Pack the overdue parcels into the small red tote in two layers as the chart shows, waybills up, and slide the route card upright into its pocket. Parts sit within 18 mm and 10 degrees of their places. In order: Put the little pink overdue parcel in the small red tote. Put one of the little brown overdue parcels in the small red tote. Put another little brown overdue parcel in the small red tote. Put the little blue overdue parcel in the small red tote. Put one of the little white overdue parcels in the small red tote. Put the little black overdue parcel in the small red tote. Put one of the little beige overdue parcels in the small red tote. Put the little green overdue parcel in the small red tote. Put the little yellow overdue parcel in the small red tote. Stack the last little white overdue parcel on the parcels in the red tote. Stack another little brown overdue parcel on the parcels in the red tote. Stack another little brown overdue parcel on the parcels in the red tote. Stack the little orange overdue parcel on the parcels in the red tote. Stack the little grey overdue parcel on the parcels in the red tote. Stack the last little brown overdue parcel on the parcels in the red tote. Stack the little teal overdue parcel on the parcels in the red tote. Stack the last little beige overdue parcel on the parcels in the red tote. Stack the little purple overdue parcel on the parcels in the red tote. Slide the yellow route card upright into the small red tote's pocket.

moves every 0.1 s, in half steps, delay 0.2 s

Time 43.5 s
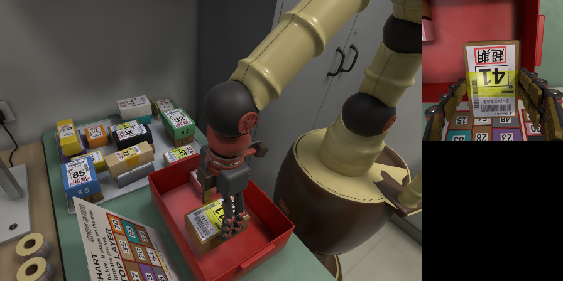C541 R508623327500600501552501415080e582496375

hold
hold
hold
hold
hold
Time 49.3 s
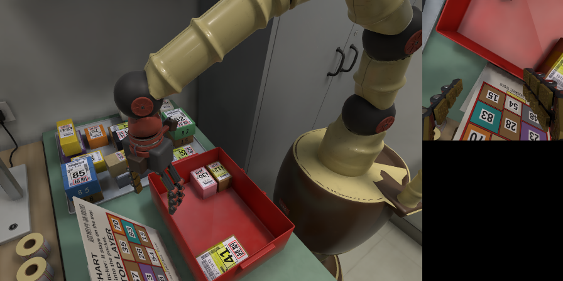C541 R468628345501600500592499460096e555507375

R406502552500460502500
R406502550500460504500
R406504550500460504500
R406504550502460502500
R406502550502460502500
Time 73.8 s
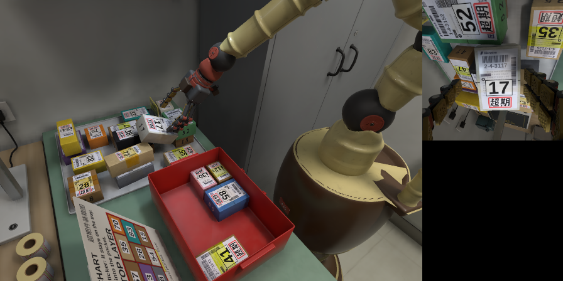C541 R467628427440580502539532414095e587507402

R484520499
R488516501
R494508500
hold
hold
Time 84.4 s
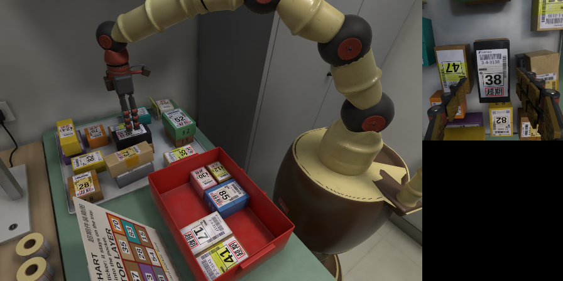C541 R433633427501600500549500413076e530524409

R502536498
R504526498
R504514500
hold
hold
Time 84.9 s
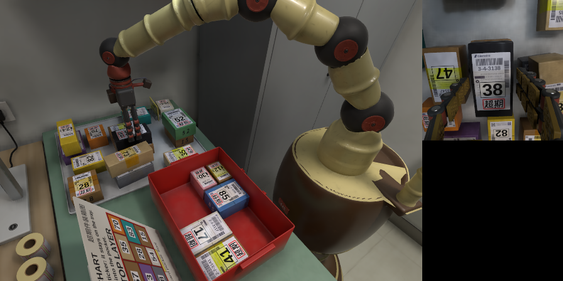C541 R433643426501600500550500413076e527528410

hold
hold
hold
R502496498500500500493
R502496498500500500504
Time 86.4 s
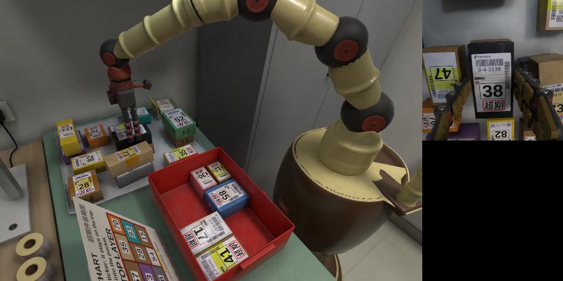C541 R433643426501600500550500413066e527528409

R504450500
R502418500500500502500
R506402496
R519400477
R538422454
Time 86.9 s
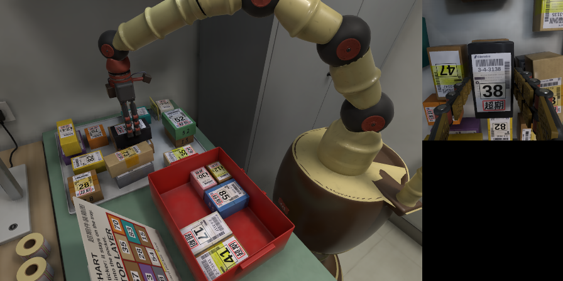C541 R434635426501600500550500413066e530525409

R555456433
R567482423500498498500
R572500417
R570502415
R570502415
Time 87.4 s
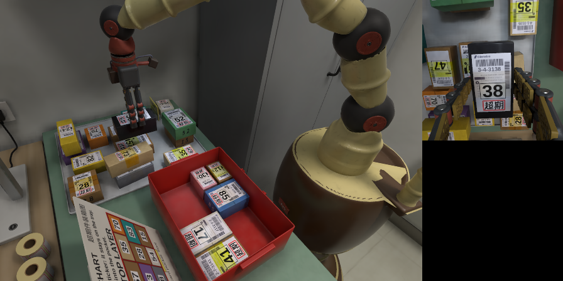C541 R443620414500600501550501414066e542512403

R570500417498498500500
R572500417
R572500417
R570500415500498498500
R568500417
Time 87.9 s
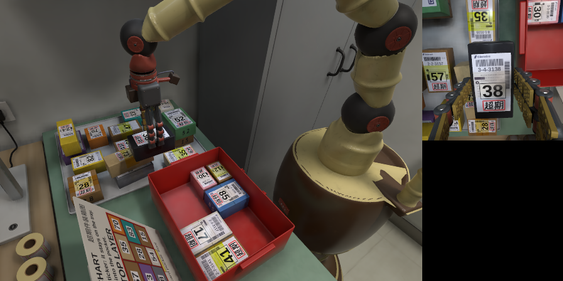C541 R461621393499600500551501414066e555503394

R563502427498498498500
R553500440
R540498456
R527498469
R513498485
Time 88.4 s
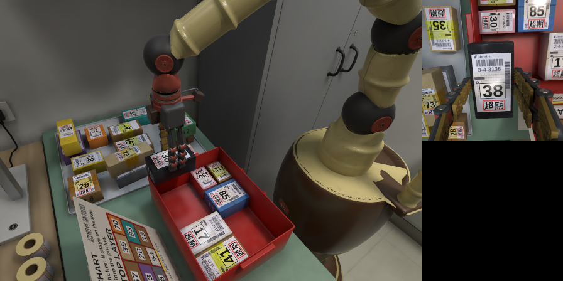C541 R477622373500600501553501415066e566498387

hold
R502496502
R502496502
hold
hold
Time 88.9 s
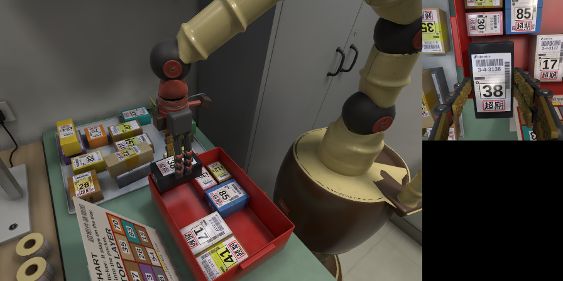C541 R480622369500600500552500415066e568498386

hold
R500496504
hold
hold
hold
R504506506
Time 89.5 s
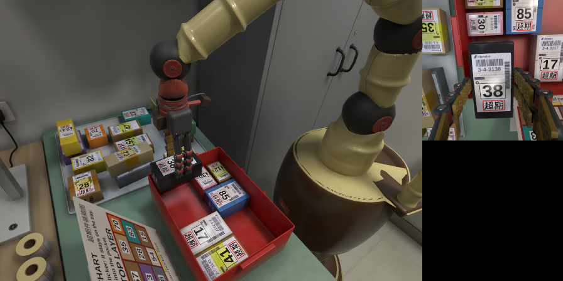C541 R480622369500600500552500415066e568498386

R504518508
R504536508500498500500
R502550504
R502564502
R502568502
R502568502
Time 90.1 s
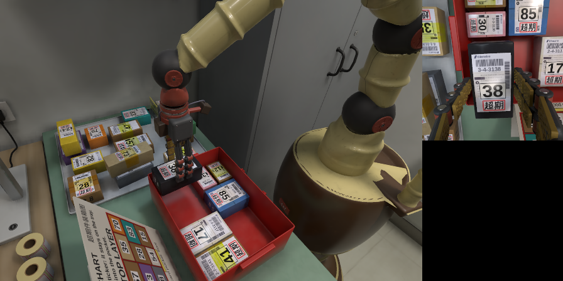C541 R481629370501600500553500415066e565500386

R504566502
R502560502
R502552502
R500542500
R500532500500500500514
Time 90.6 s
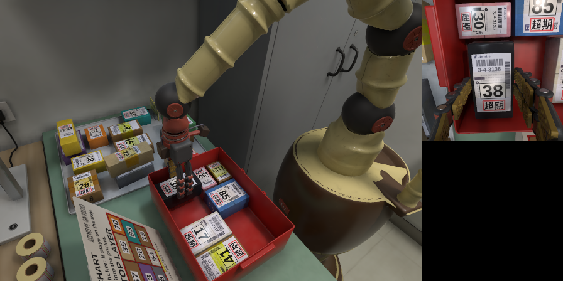C541 R481647370501600500553500415066e556506384

R500516500500500500505
hold
hold
hold
hold
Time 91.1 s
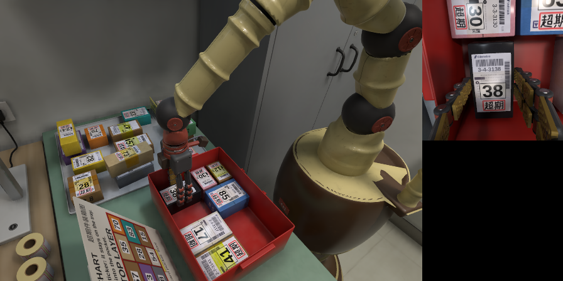C541 R480655370501600500553500415066e552510383

R502496500500500502500
R502494500506500504500
R504492498512500507500
R504490496519500511500
R506488494525500515500
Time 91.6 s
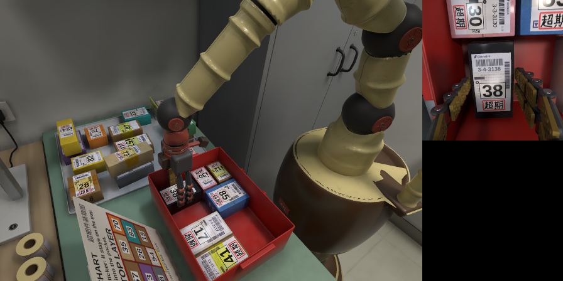C541 R480655370500600502553502415071e553510383

R504488496525500517500
R504490496523500515500
R502492498517500511500
R500492500510500508477
R498496506
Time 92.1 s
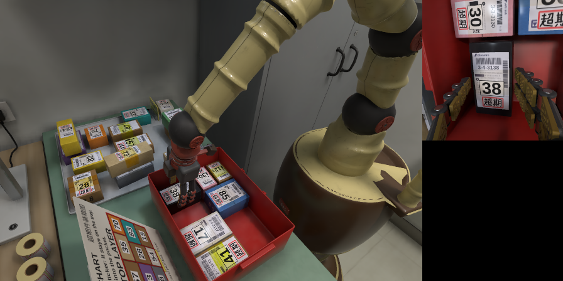C541 R481653369488597520552524418071e558509377

R497498512
R493500516500500500500
R493498516
R496498510
hold
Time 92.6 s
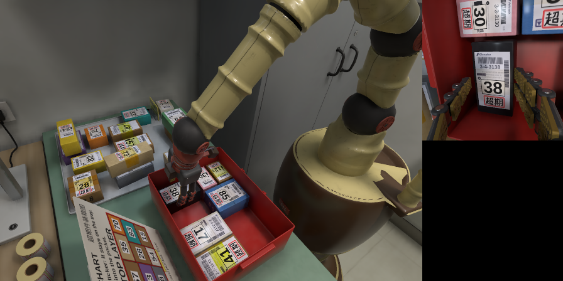C541 R480653370485596525551529419067e558509376

hold
hold
R504476498
R506452494496500496500
R506422494486500491500
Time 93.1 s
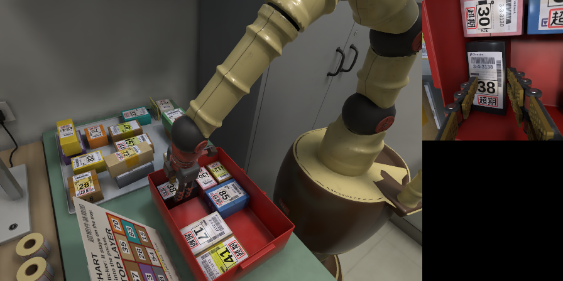C541 R480653371485596525551529419048e558509376

R504408498475500485515
R492398508469500481500
R477404517469500479500
R446436536477498483500
R418474556488496491500
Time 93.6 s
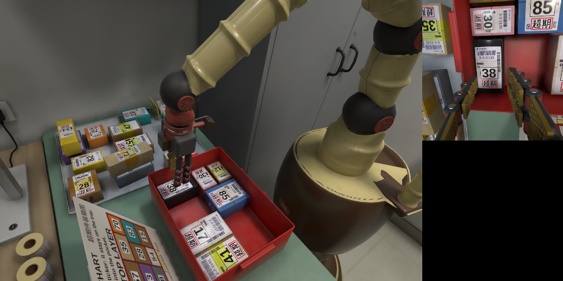C541 R479632371495599509553510416049e565501383

R405502568496496496500
R405508570498496500500
R407506568500494502500
R409504568
R415504562502496502500
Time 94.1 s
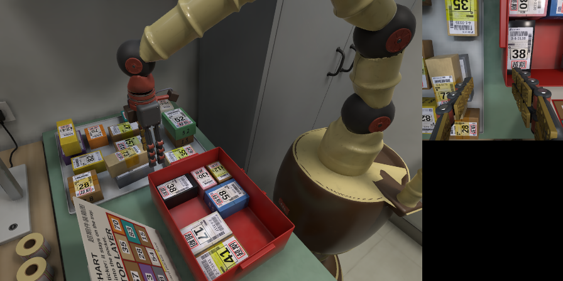C541 R458628385501600500556499417063e551506390

R426506553
R444504539502496502500
R463502526
R483498513
hold
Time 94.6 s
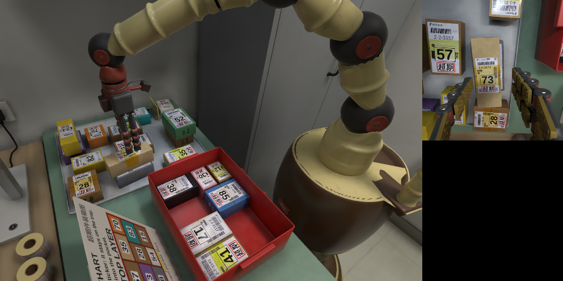C541 R439630398501600500559499419063e536517396

R502496498500500502500
R504496498
R504500498
R504514498
R504532496
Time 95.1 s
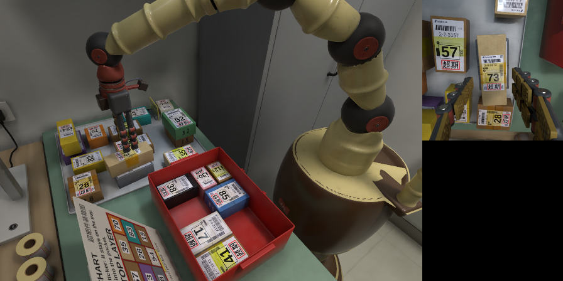C541 R437630399501600500559500419063e534519397

R502544496
R502544498500500502484
R502536498
R504526500
R504514500
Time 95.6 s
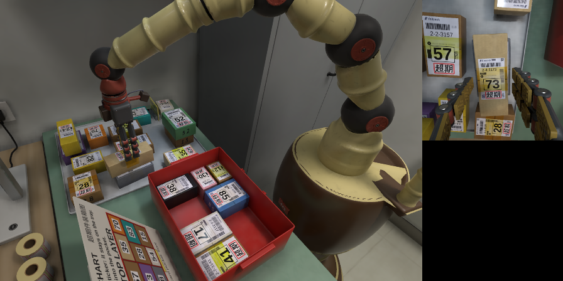C541 R437640399500600500559500419063e532522396

hold
hold
hold
R502496498500500500493
R502484498500500500504
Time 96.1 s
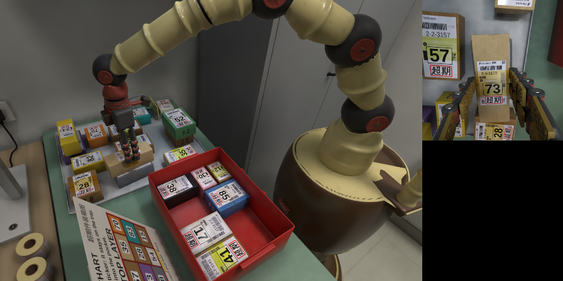C541 R438643399500600500559500419052e531523396

R502464498
R504432498
R508404496500498500500
R523398487500490500500
R547412474500480500500
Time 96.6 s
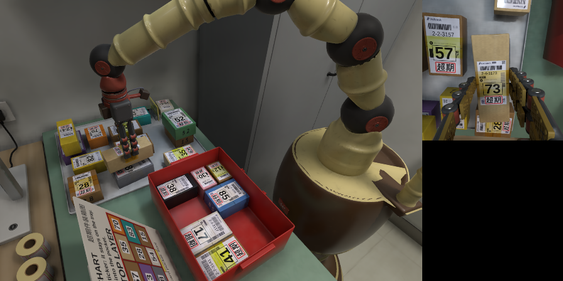C541 R438634398500600500559500419052e533521396

R572442461500472498500
R584470454500466498500
R588492450500462498500
R590500450500460498500
R590500450500462498500
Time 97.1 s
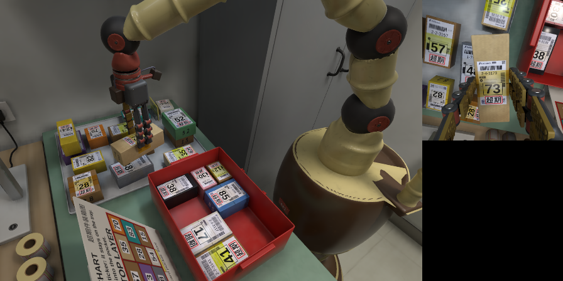C541 R452619390500600500575501434052e547508393

R590498452500462498500
R590498452500462498500
R590500452500462498500
R590500450500462498500
R588500452498462498500
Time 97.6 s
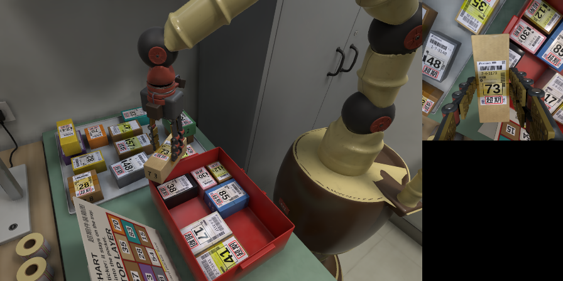C541 R475620378500600501593500464052e564499389

R588498452498462500500
R590500452498462498500
R590498452500462498500
R590500452500462498500
R588500452500462498500
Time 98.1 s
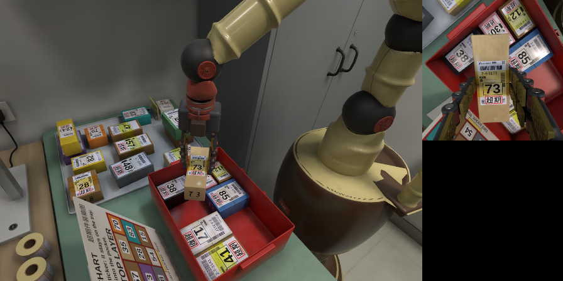C541 R497621365500600500600500497052e581493387

R588500454498462498500
R588500454498462498500
R588500454498462498500
R582500456500464498500
R574498461500468498500
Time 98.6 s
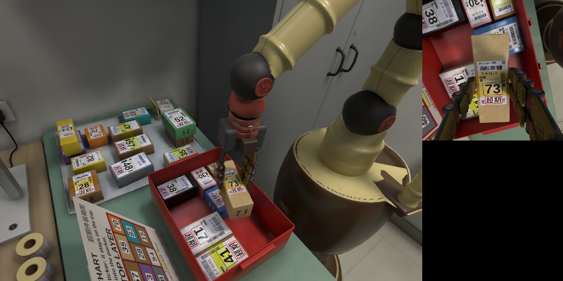C541 R520622352499600501595500530052e595490387

R559498469498474498500
R543498478498482498500
R526498489498490498500
hold
hold
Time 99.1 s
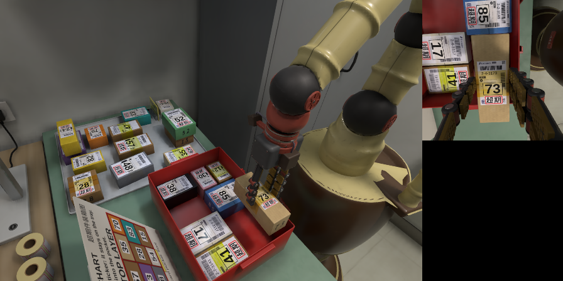C541 R535622344500600501586500552052e604489389

hold
hold
R500506504500498500500
R498518508
R498538508
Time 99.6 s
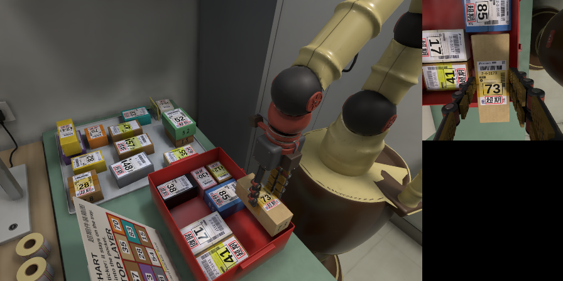C541 R536622344500600500585500552052e605489389

R498552504
R502564502
R502566502
R502566504
R502564504
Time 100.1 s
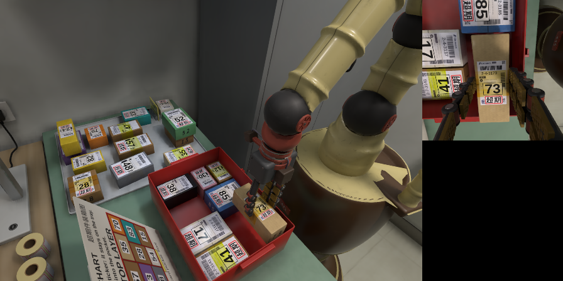C541 R535635344501600501585499553052e598491385

R502558502
R502548502
R502536500
R502528502500500500514
R502516502500500500505
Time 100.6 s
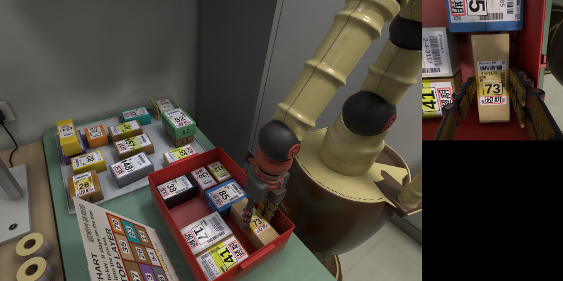C541 R535651344500600500585499553052e588497378

hold
hold
hold
hold
hold
